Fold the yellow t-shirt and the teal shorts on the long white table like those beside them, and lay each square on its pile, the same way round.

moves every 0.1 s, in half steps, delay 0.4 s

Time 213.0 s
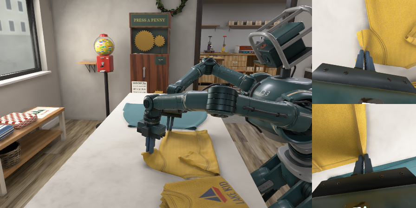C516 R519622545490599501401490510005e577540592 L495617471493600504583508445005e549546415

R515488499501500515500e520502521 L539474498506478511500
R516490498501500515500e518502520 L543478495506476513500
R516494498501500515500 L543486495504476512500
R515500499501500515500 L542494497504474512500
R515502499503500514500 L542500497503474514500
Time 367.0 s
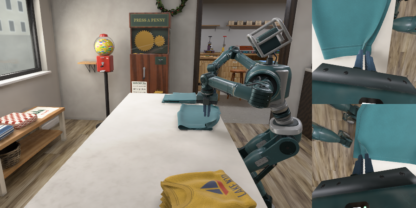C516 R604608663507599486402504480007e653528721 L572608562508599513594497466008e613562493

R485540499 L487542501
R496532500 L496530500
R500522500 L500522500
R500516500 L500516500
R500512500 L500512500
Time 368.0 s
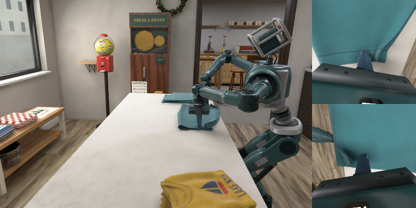C516 R595624662508599492402507484000e639535712 L564624563509599507595493469000e603568499

R504506501500500500513 L504506500498500499513
R508504501500500500520 L509504499498500499519
R510504502 L510504497
R508506501500500500520 L508504497501498498520
R509506504 L508504497
R509506504499500497512 L508506497500500500511
R512506502 L510506497
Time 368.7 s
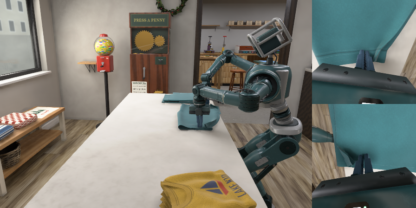C516 R596625663508599493401507484010e640535712 L565624563509599506595493469008e604568499

R512506502501500498512 L510504497500500500511
R514506503 L512504496
R512506502501500498512 L510506495501500498511
R514504503 L510506497
R512506502499500497511 L510504497499500497510
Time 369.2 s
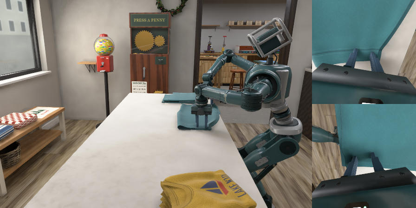C516 R598624663508599492401506484040e641535713 L567624562508599506595494470037e606567497

R512506502 L512504496499500497500
R512506502501500498511 L510504495501500498510
R514504503 L512504496
R512506502501500498512 L512504496499500497510
R514506503 L512504496
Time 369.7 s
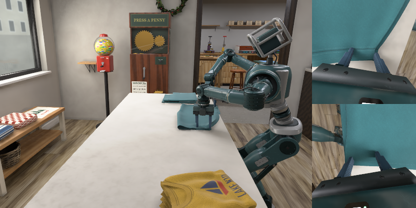C516 R601624663508599492401506484065e643534715 L570624562508599506595494470060e608566496

R512504502 L510504497
R510504502 L510506497
R510504502
Re499496497
L504504500
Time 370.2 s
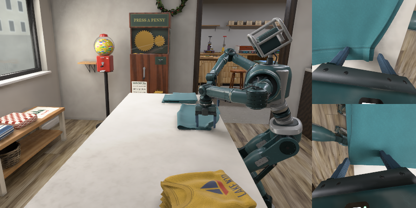C516 R604624664507599492401505484091e645533716 L573624561508599506595494470084e610564495

hold
hold
hold
R504498501499500497497 L503500499
R504492501499500497496 L503494499
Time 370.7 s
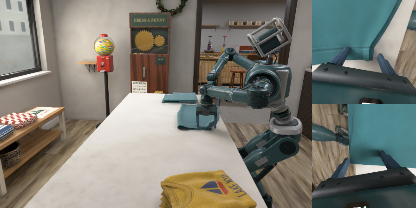C516 R605624664507599492401506484091e646532716 L574624560508599506595494470084e611563494

R502488501501500498509 L503488499
R500484500 L503484499500500500497
R501482498501500498497 L502482501
R500482500 L500482500
R500482500 L498482499
R500482500 L500482500500500500497
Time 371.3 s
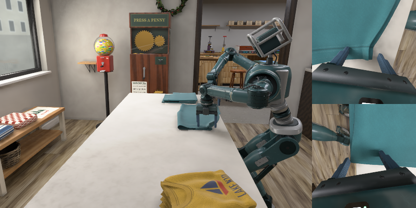C516 R606622664508599492402507484089e646531717 L574622560509599506595493470084e611563494

R500486500499506502500 L499484502500504500500
R500488500499514502494 L498484506500510500497
R500490500502522501500 L495484513500516500500
R500490500501528503496 L493484525501520503496
R500490500501530503500e511480494 L488484538501522503500
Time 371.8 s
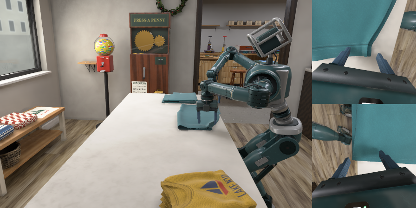C516 R606617664509599492402507484086e648529717 L574617560509599506595494470078e611563494

R502490501501532503495e512478492 L485482550501522503496
R500490500501534503500 L481482561501524503500
R502492501501534503496 L477482571500524504496e431528557
R502492501501536503500 L476486581500524504500e429526567
R500492500501536503495 L476488585501524503495e429520580
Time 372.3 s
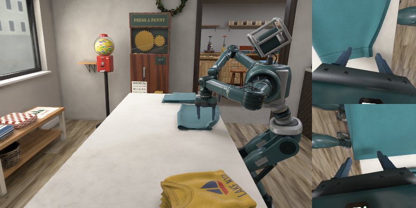C516 R606614664505600492400505505076e650526716 L573613565508599506589495456071e605566498

R502496501501536503500 L477490588501526503500
R502496501503536503495 L477490588500526504496e443506581
R502496501503536503500 L478492586501526503500e453484572
R503498499501536503500 L479496582501526503500e460480570
R503500499500536500500 L482498581501528503500e466482573
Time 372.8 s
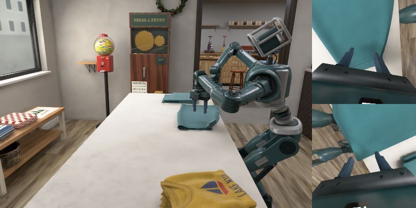C516 R606612664500600492407503538062e653520714 L567608585507600505577498436058e587574514

R500502500500538500495e500490489 L484500582501530503496e470484574
R500502500500538500500 L484502586501528503500e474486578
R502502501500538500497e499498497 L483504588500528500497e478496586
R502502501501536498500 L483504588500530500500
R503502499501536498497e499500497 L485506589501530503500
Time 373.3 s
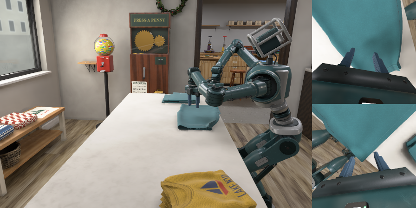C516 R607611664496600495426500567057e655515710 L561607608506600503559499419054e574571536

R503502499500536500500 L489506586501528503500
R502504501500536500497e498500499 L490506582499526502496
R502504501500534500500 L490506576499526502500
R502504501500534500500e496502499 L490508571502526501500
R500504500501534498500 L493508562502526501500
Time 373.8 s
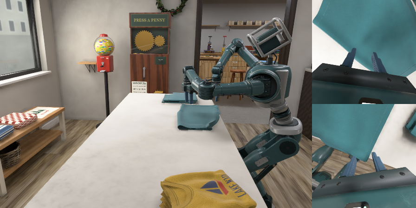C516 R607612664495600496451501587046e654514709 L557608630506600502536499407047e569569560

R500504500501530498497 L494508554501524503497
R500506500500524500500e496500494 L497508546501518503500
R501508498500518500500e495508502 L498510538500514500500
R500510500500512500500e493512506 L500516534500510500500
R500512500500508500500e493512508 L499518530500506500500
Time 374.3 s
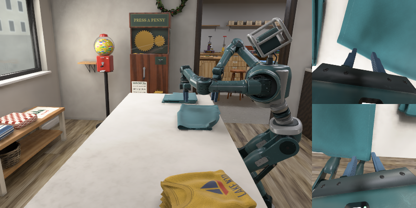C516 R607613664495600499485501599043e654514708 L555610652506600500509500400043e571568581

R500514500500506500500e491514507 L501520526500504500500
R500514500500506500500e491514507 L500520523502504501500
R500514500500506500500e492510503 L499520519502506501500
R500514500500506500500e492506499 L500520517
R500514500500506500500e493508502 L501518513500504500500
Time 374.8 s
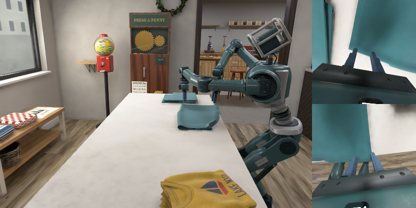C516 R607615664495600500501500600040e652516708 L554613663505600499497500400040e574568592

R500512500e493512506 L502514511
R500506500500502500500e496508505 L500508506
Re499502502 L499504502
hold
hold
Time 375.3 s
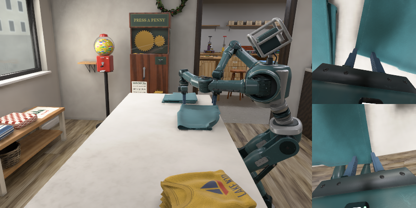C516 R607619664495600500507500600040e650518709 L554619668505600500493500400040e577569597

R499510497 L499508497
R500520494 L500518496
R500522496e487514499 L500522496
R501518498e491518507 L499520497
R500514500499500502497e494518510 L500514500500500500497
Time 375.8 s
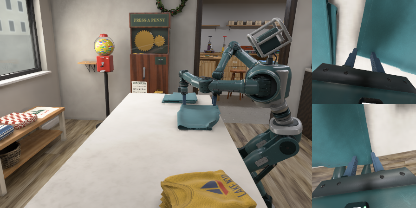C516 R607620664495600500508500600040e649520710 L555620669505600500492500400040e577570598

R500510500499500502508e496516511 L500510500500500500508
R500508500500500500500e495512507 L498508499
R500510500 L498508499
hold
hold
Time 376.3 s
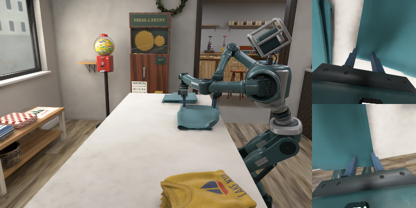C516 R607624663495600500508500600037e647523710 L555624668505600500492500400040e577572597

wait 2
R500510500500500500497 L498506499498500499497
R501508498500500500493 L499506497498500499493
R500508496 L498506495500500500500
R500508496498500499496 L498506495500500500496
hold
R501508496501500498496 L499506497500500500497
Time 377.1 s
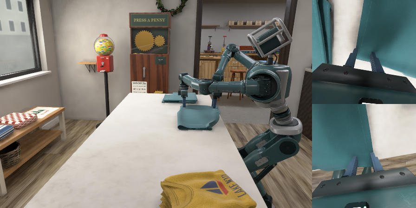C516 R607625663494600501508500600037e646524711 L555625668505600500492500400036e577573598

L498506495
R500508496498500499497 L498506495500500500496
R500508496 L500506496498500499500
R501508496500500500496 L500506496498500499496
R500508494 L498506495
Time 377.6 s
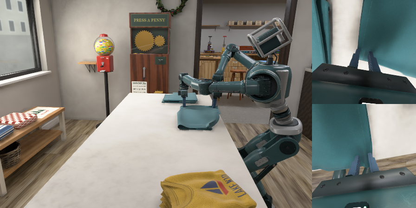C516 R607625662494600501508500600025e646524710 L554625667505600500492500400025e576573596

R500508496500500500496 L498506495500500500497
R501508496 L500506496
R501508496498500499492 L500506496500500500493
R500508494499500497493 L498506493498500499493
R501508492501500498495 L499506491
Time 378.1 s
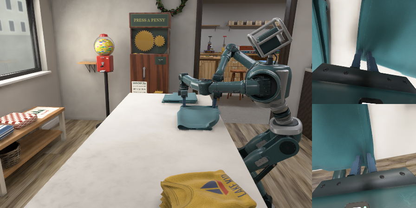C516 R607625662494600501508500600018e645524709 L554625666505600500492500400017e576573596

R500508494 L498506493500500500495
hold
hold
hold
hold
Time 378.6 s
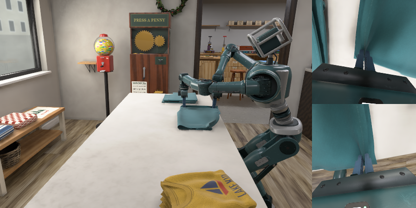C516 R607625660495600501509500600006e644524709 L554625665505600500492500400005e575573594

R501504498498498499510 L499502497498500499510
R501502498 L499498497498500499512
R501500498 L500496500
R501496498500500500509 L499494502500500500509
R500494500497500501500 L499492502
R499492502497500501509 L497492501498500499509
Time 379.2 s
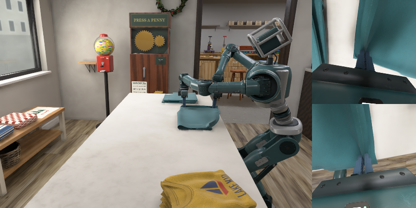C516 R607625660495600501509500600006e644524709 L554625665504600500492500400003e575573593

R500492504496500500500 L496492505
R500494504496500499505 L496494505498500499505
R500498504498500499500 L496496505497500501500
R499498504497500501505 L495498502497500501505
L495500502
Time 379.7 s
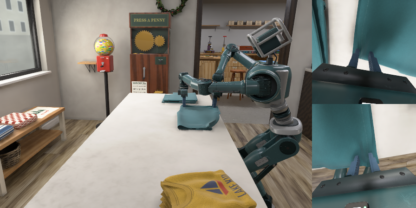C516 R607623660494600499508501600032e645524710 L554623665505600499492499400032e575572594

R499500502497500501500 L497500503498500499500
L497500501
R501500503498500499500
hold
hold
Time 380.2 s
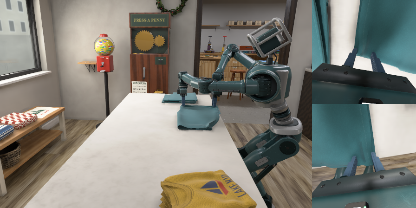C516 R607622661494600496508504600042e647524712 L553622666505600497492497400042e577571597

R499504497502500501508 L501502498500500500508
R499506497503500499514 L502506494502500501514
R501506498 L502508494
R501506498 L501508498500500500500
R500510500 L499508502
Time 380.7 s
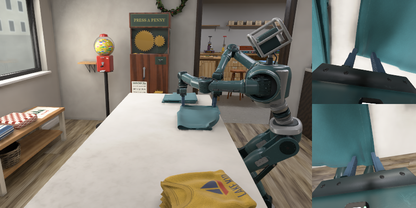C516 R607622661494600495508505600042e648525713 L552622666505600496492497400042e577570598

R500512500 L499510502
R500510500 L500510500
R500508500 L500510500
R500512500 L498510499
R500514500 L498510499
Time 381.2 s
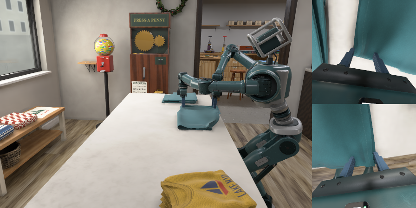C516 R607624661495600496508504600056e646525712 L552624665505600497492497400056e576572597

L498512499
hold
hold
R501514498497500501495 L499512497498500499495
R500514496497500501490 L500512494498500499490
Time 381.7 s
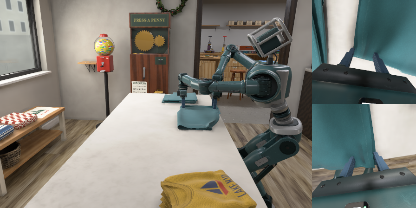C516 R607625661495600497508503600056e646526712 L552625665504600497492498400056e576572597

R500514494 L498512493
R500514494496500499495 L498512493498500499495
R499512491 L497512490496500499500
R501514492496500499494 L497512490496500499494
R501514492 L497512490
R500514494496500500495 L497512490498500499495
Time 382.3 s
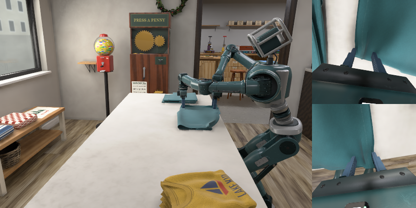C516 R607625661494600497508503600046e645525711 L553625665504600498492498400046e576573596

R499514491 L497512490496500499500
R501514492496500499494 L499512491496500499494
R501514492496500499500 L497512490496500500500
R501514492496500500494 L497512490496500500495
R502514490494500500500 L497512490
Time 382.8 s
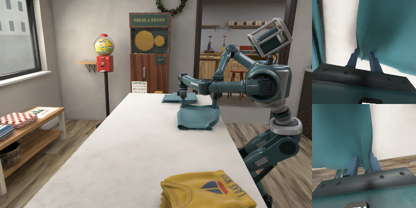C516 R607625659494600496508505600033e645526711 L552625664504600497492497400032e575573594

R501514492494500500495 L497512490496500499495
R501514492494500500500 L497512490
R501514492494500498495 L497512490496500500495
R501514492493500497500 L497512490
R501514492492500499493 L497512492494498500493
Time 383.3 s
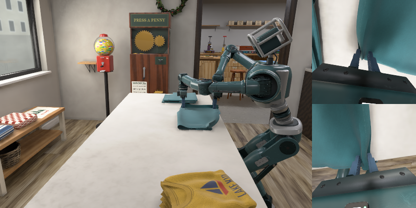C516 R607625658493600494508506599022e645526711 L552625662504600495492496400022e575572594

R502514490492500499493 L495512490492498499493
R502514490492500499500 L497512492493500502500
L497512492
hold
hold
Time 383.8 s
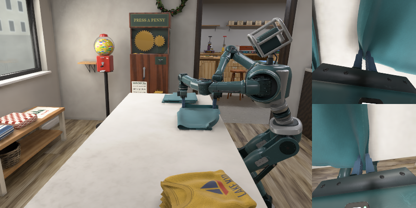C516 R606625656494599490508511599009e645527712 L552625660504600492492493401009e575572594

L497512497
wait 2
R501510496500498500500 L497508497
R502506494503498499500 L498502495
R500498494503500499500 L498496493501498498500
R498492493503500499500 L498488493503498499500
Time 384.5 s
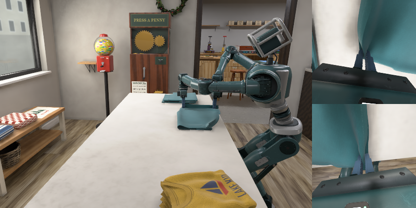C516 R606625655493599487508513599009e645528713 L552625660504599490492491401009e575572594

R498484493504500500500 L498482493504500501500
R499480491506498500500 L501478492504500500500
R498476489509498499500 L502476490504500500500
R498474489509500499500 L501472487506500500500
R498470484509500499500 L500468483509498499500
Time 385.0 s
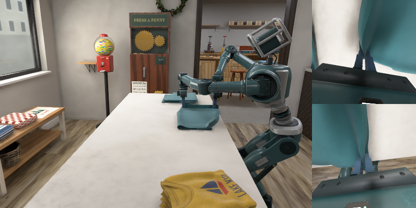C516 R606624655494599489508511599009e645527711 L552624659505599491492491401009e575571593

R499466480509500499500 L498464478509498499500
R499464476511500500500 L498462471511500500500
R499462470513500501500e496470454 L499460470511500498500
R498462467513500499500e495472451 L498460467511500498500
R500462468511500498500e496478455 L498462467511500498500
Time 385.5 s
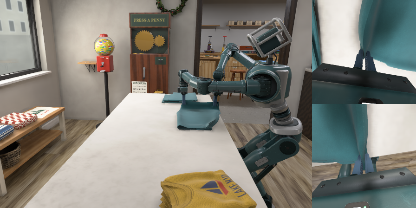C516 R606618652495600496507504600009e644522706 L552618656504600496492496400009e572569586

R498464467509500499500e497480458 L498464467511500500500
R498466465509500499500e495482457 L498464465509500499500
R498468465511500500500e495486457 L499466463509500499500
R496470464511500500500e496488455 L497468463509500499500
R496474464509500499500 L499474463509500499500
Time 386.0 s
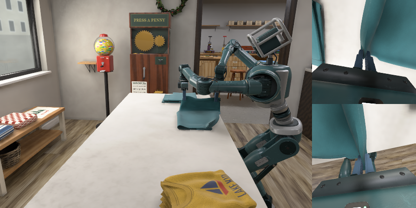C516 R605606643496600508507492599008e643515695 L552606647506600507493508401009e569567573

R496478464509500499500 L498478465509500499500
R498482465509500499500 L498482465509500499500
R498486467506500500500 L498484465507500498500
R499488470506500500500 L498488467507500498500
R498490471506500500500 L498490471507500498500
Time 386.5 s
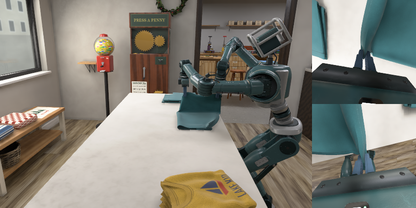C516 R604597634496598517507483598008e642511683 L551597637506599516493517402009e569565560

R497492473506500500500 L499492474
R500494478504500500500 L498494478504500500500
R500498489
L500500496
hold
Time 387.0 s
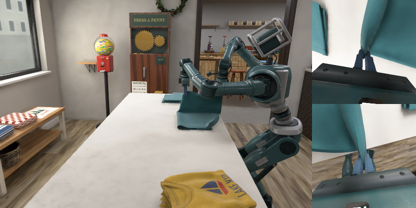C516 R604593625496597524507477597008e640511672 L551593628507597524493524403008e570566549

R500500500 L500500500
hold
hold
hold
hold
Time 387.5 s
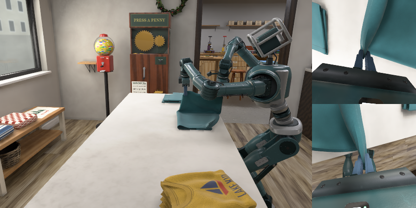C516 R604593622497597526507475596008e639511668 L550592625507596526493526404008e571566546

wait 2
R499500502 L499500502 B500501500
R500500506 L500500504 B499502500
R500500506 L500500506 B498504499
R501500509 L501498509 B498505499
R502500511 L500498511 B498506499
R501500513 L499500513 B497506499
R501500515 L501500513 B497507499
R500498517 L502500516 B497509499
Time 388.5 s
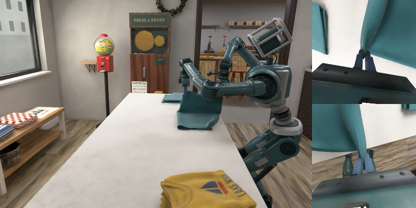C516 R604593622497597526507475597008e640511668 L550592625507596525493526404008e570566546

R499500519 L499500519 B496510499
R501500520502498501500 L499500519 B495510498
R502500522 L501498520 B495511498
R501500524 L502500522500498500500 B495512498
R499500525 L500502523 B495513498
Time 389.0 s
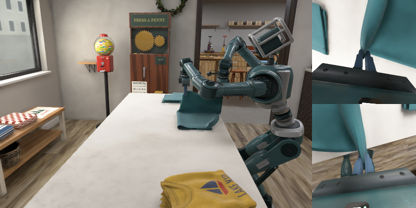C516 R603592622497597525507475596008e640510668 L550592625507596525493526404008e569566545

R501498526 L501500526 B495514498
R503498527501498498500 L501498526 B494514498
R500500528 L501498526 B494514498
R501500530 L503500527502498501500 B494515498
R501500530 L502500529 B494515498
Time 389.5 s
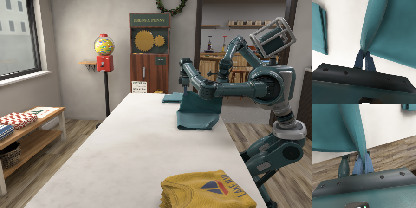C516 R604593622496596526507474596008e642510666 L550592625507597525493526404008e568565545

R502500529 L500500528 B493515497
R502500529500498500500 L501498530 B493516497
R501500530 L502500529500498500500 B494516498
R501500530 L500500528 B494516498
R501500530 L499500530 B494515497
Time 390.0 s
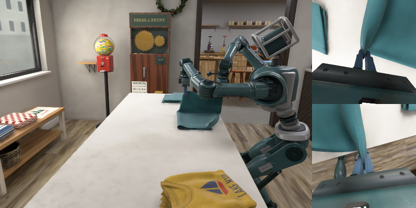C516 R603593622497596526507474596008e644509664 L550592625507596526493526404008e566565543

R501498530500498500500 L502498529 B493515497
R501500530 L503500527 B493515498
R502500529 L501500526499498502500 B494515498
R501500526e515496516 L499500525 B495514498
R500498528 L501500526 B494514498
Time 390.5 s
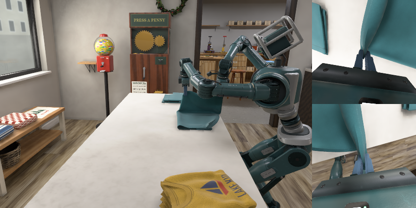C516 R604593622497596526507474596008e647509662 L550592625507596526493526404008e566564543

R501498526 L501500524 B494513498
R501498524500498500500 L502498522 B495513498
R500500523 L500500522500498500500 B495512498
R500500522 L500500522 B496511498
R502500518 L501498520 B496510498
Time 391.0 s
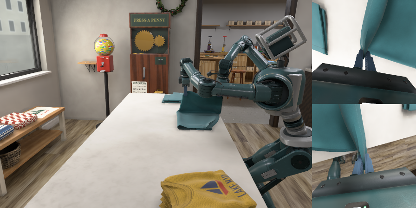C516 R604593622497597526507474596008e651509659 L550592625507597525493526404008e566562542

R502500518 L502500518 B496509499
R501500515 L499500513 B496508499
R501500513 L499498513 B497507499
R501500513 L499500513 B498506499
R500500511 L500500511 B498505499
